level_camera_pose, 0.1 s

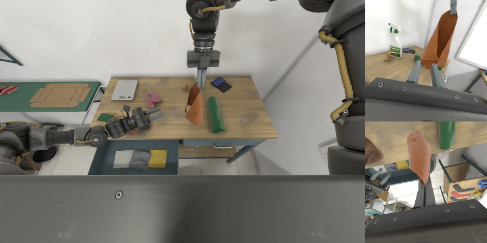R 73 347 384, 2 94 -34, 100 0 5, 2. L -117 502 358, 88 7 48, 48 0 -88, 27. Base. Head 0 59. Camera 1574, 0 86 52, 100 0 0
R518587346502594466600500505002 L471626339588507548548500412027 B500500500 E500500

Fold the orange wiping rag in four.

R518587346502594466600500504000
